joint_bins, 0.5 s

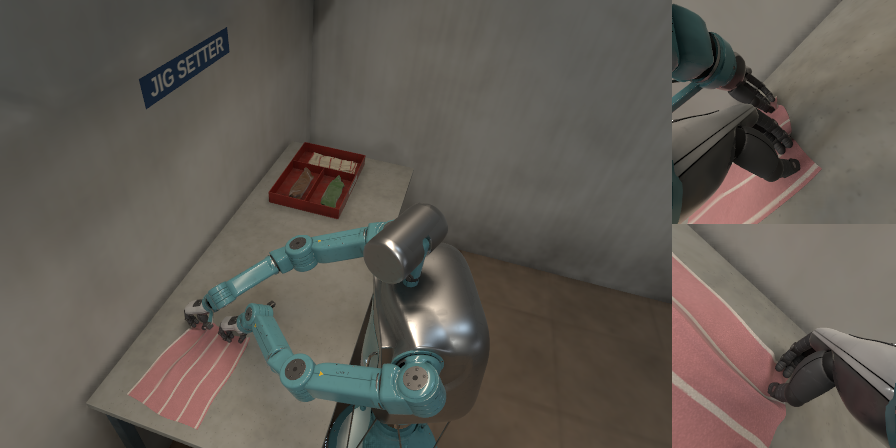R joints 77 11 -87 41 41 -56 70, 693 -179 15, 0 0 -100, 92 -38 0, 19, tips 15 30 124, 21 64 125, 4 64 125. L joints 73 -12 -90 51 36 -56 59, 563 -130 15, 0 0 -100, -95 32 0, 19, tips 15 -29 124, 21 -63 125, 4 -64 125. Torso joints 297. Base. Camera 316 723 1292, -5 -75 -66, -100 1 6

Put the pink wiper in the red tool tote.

126 133 124 143 115 126 144 0 130 146 122 127 115 124 128 120 126 126 132 125 138 114 129 142 1 129 115 124 128 139 125 128 134 126 128 128 128 128
